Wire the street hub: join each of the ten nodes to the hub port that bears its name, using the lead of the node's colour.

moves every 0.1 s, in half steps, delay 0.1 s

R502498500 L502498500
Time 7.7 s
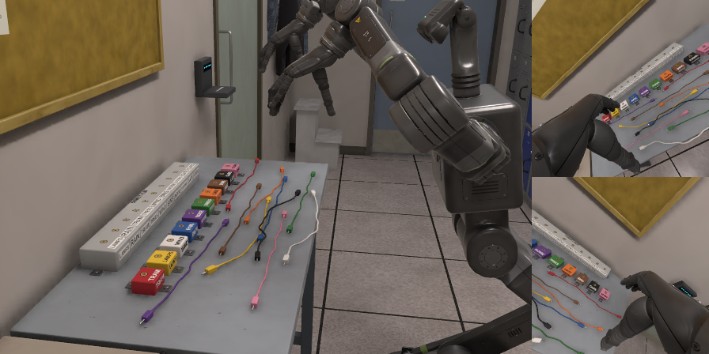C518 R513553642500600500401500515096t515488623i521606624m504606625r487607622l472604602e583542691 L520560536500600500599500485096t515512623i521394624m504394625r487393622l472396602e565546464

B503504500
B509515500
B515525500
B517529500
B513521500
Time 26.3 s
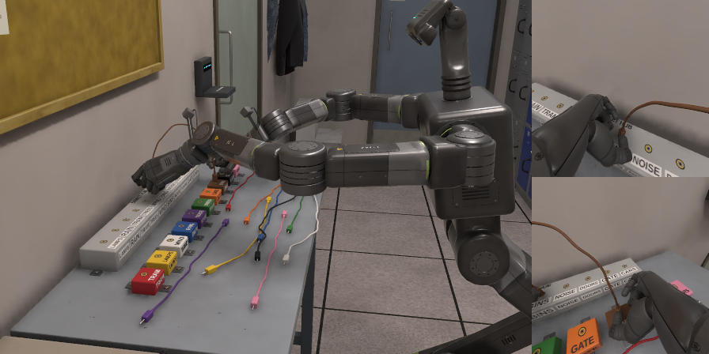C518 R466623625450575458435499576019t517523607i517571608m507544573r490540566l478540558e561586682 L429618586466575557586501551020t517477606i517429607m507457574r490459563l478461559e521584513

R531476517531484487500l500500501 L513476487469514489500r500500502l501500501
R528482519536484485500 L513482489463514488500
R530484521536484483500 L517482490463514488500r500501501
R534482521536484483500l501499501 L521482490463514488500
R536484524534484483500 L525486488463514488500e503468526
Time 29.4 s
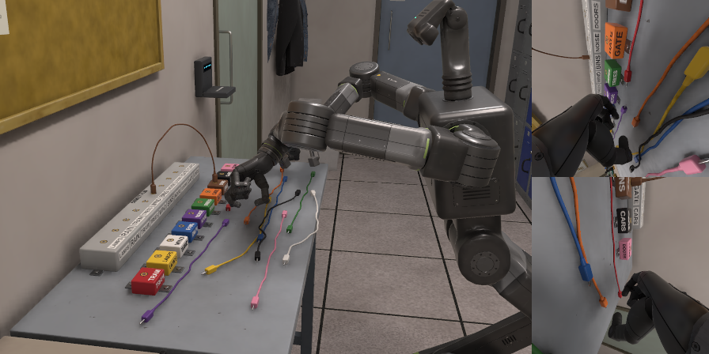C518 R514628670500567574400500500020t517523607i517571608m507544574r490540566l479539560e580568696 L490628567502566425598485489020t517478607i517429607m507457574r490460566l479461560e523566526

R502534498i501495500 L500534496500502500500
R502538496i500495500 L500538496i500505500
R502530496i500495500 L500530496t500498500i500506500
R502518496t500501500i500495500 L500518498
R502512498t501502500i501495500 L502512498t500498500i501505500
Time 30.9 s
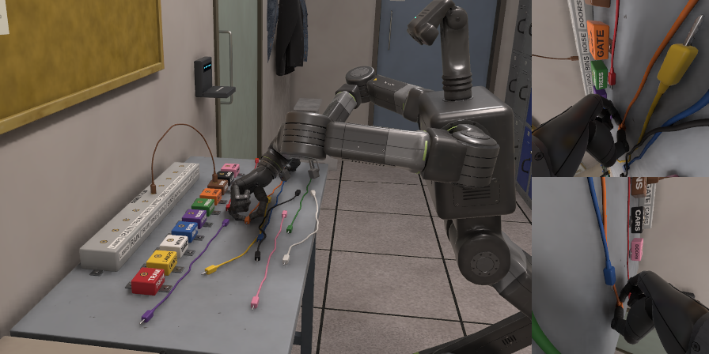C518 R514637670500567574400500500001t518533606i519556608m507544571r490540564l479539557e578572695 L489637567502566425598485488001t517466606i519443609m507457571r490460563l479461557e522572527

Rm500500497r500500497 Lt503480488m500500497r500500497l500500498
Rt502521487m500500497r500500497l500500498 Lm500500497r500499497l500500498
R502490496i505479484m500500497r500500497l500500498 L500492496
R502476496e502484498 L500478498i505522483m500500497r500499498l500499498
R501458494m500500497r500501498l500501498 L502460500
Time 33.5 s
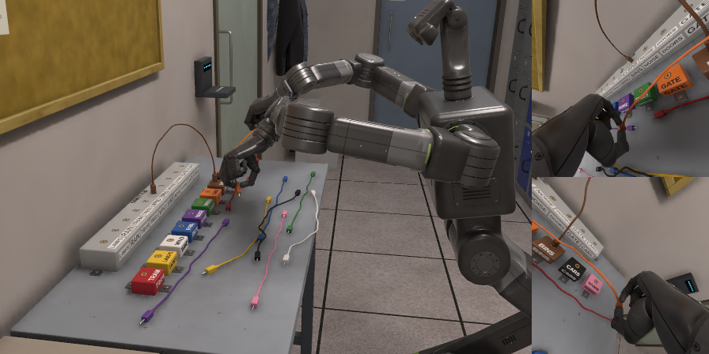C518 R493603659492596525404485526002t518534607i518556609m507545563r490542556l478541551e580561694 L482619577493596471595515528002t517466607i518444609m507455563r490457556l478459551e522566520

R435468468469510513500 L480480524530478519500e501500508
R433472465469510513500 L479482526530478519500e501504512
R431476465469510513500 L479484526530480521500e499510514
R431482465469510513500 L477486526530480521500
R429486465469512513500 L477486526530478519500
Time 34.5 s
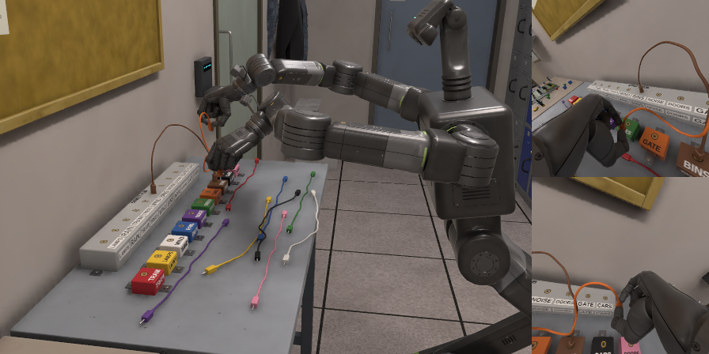C518 R458596642472593477414487550002t518534607i518556609m507545563r490542556l478541551e562564681 L470613592465593513571517568002t517466607i518444609m507455563r490457556l478459551e522570526

R443512470469512513500 L482500524530478519500
R446518473469512513500 L484506523530480519500e502518522
R450526475469510513500 L486508521528480521500
R454536476471510511500 L488512519526480519500
R458546476475508510500 L488520517525484516500
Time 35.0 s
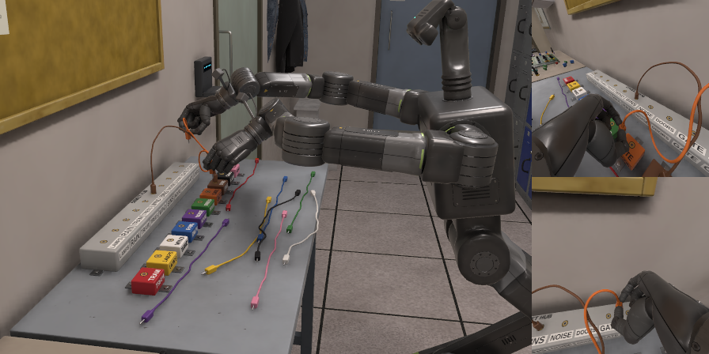C518 R443600635460580456421494560002t518534607i518556609m507545563r490542556l478541551e555572674 L464614599447580528555508583002t517466607i518444609m507455563r490457556l478459551e522575531

R462558478485506507500t501521487i505478483r500501499 L489528515515490509500e504538518
R470566481494502503500 L491532509e504544518
R483560486 L495530506
R494544495 L500522502
R500520498 L502510500
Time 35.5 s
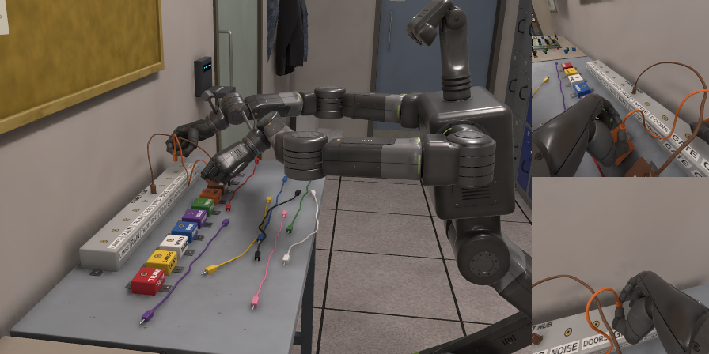C518 R435615630456574449423497563002t517534607i519556609m507545563r490543556l478541551e550581668 L462621603441574531549503587002t517466607i518444609m507455563r490457556l478459551e523584535

L502502498
R502498496
hold
hold
hold
R504504498t503522487i505477481 L500504498502500500500t503479488i506523480
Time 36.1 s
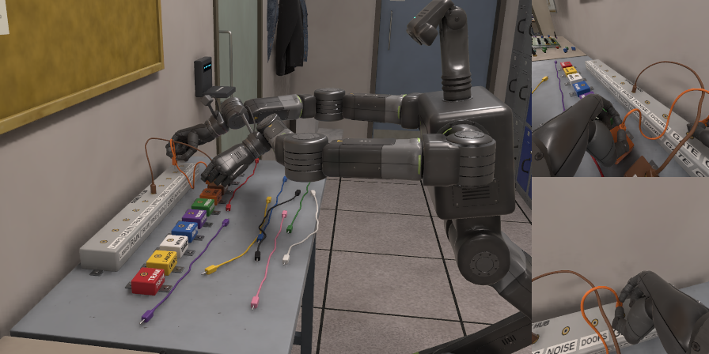C518 R435617630456574450423497563002t517534607i519556609m507545563r490543556l478541551e550583667 L462622603441574531550503587002t517466607i518444609m507455563r490457556l478459551e523585535

R504510500500502502500t503523486i505476480 L498510496t503478487i506524479
R502516500i506476479 L500516496i506524478
R502516498t504523485 L500516498500498502500
R502518498 L502518498
R500522498 L500520498
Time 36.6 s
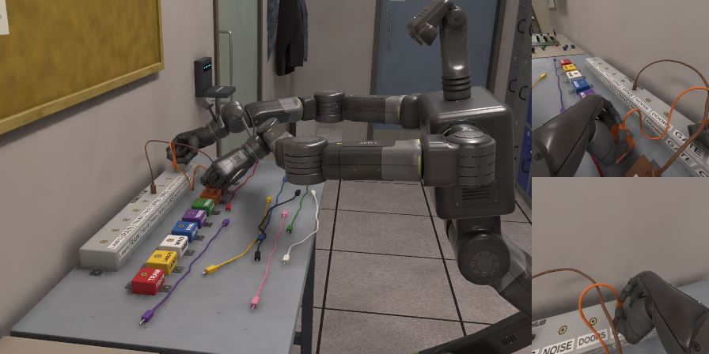C518 R435620631454574450423496564002t517534607i519556609m507545563r490543556l478541551e550584668 L461625603440574531549503587002t517466607i519444609m507455563r490457556l478459551e524587535

R500518498
L498510498
L498508498
hold
hold
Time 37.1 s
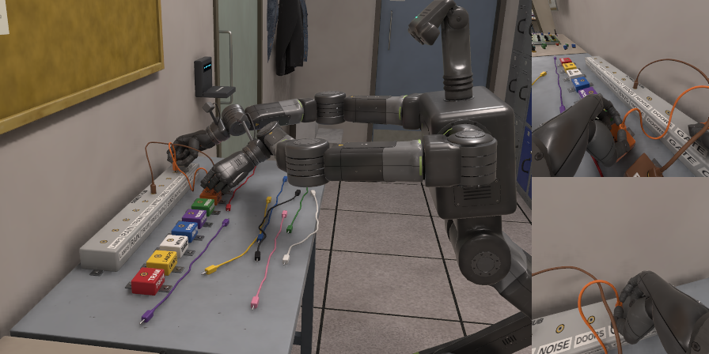C518 R435622631454573450423496564002t519534607i519556608m507545563r490543556l478541551e550586667 L461627603439573531549503587002t518467607i519444609m507455563r490457556l478459551e524588536

R500504496t500513494i503487492 L498504498t501488494i503514491
R500500496t499500500i500499500 L498500498t500499500i500501500
R501496494500500498500t500499500i500501500 L498496498502500498500t500501500i500499500
R501490494498500496500t500498500i500502500 L498490500t499502500i500498500
R501478492498500496500t500497500i500502500 L496480502504500498500t500503500i500498499
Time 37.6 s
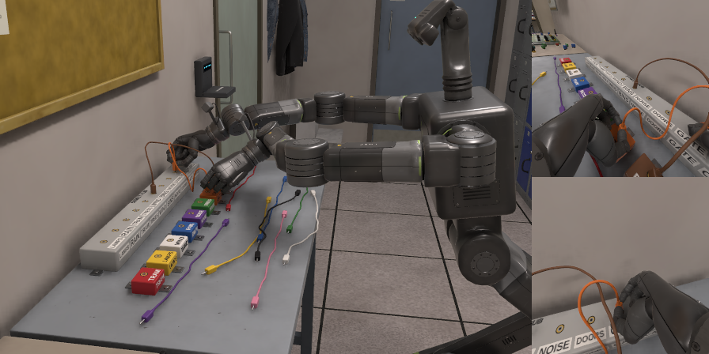C518 R435622631455574450423496564003t519533607i518557609m507545563r490543556l478541551e550585667 L461627603440574531549503587003t518467607i518443609m507455563r490457556l478459551e524588536

R501470492498500496500t500496500i500502499 L496470502504500496500t500504501i500497500
R503474492498500498500i499506499m500499504r500499504l500500502 L500476500t500504500i499494499m500501504r500500503l500501501
Rt499500499i499505499m500498507r500499503l500499503 L502488498t500501499m500502507r500501504l501503503
Rm500498507r500498507l501498506 Lt500498499i500498499m500502507r500502507l501502505
Rt499502500m500500506r500499504 Lm500500506l500501503
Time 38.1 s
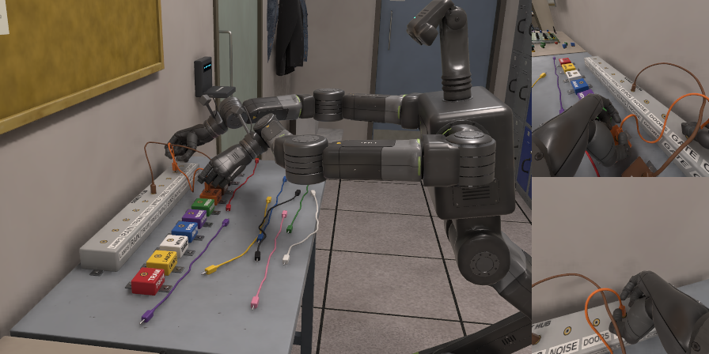C518 R434618630457574449423500564009t519529607i518563608m507543567r490542558l478541553e549583666 L460623604442574533549500587010t518472607i518437608m507456567r490458558l478460553e524586535

Rm499501504l500500503 Lm500500505r499499503l500500502
R502498498t500505500i501495500m499501503r500500504l500500503 L502498498t500495500i501505500r500501503l500500504
R502500498 L502500498i500505500r500501503
R502502498 L502502498i500505500
Ri500496500m500500501 L502502498t500498500
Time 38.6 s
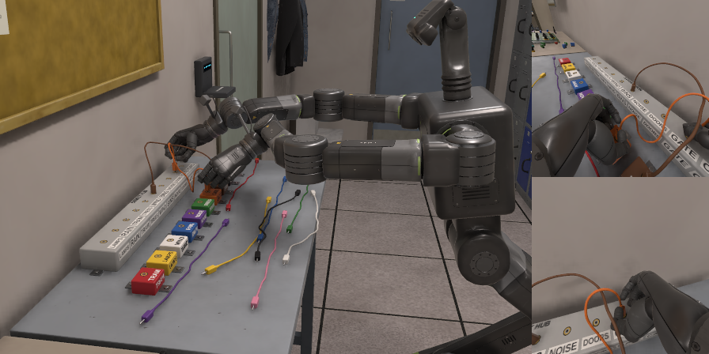C518 R434618630457574449423500564003t518533606i518560608m506543573r490541565l479539559e549583666 L460623604442574533549500587003t518467606i519440608m507457574r490460565l478461559e524587536

R502504498t500501500 L500504498
R500508498t500502500i500498500 L500510498t500498500i500501500
R500518498t500499499i500498499 L500516498t500501499i500502499
R498526498t500503497i501494497m500500498r500500498l500500499 L500522498t500497498i501506497m500500498r500500498l501500498
R498534500t500507496i502491495m500500497r500500497l501500497 L498528498t500493496i502509495m500500497r500500497
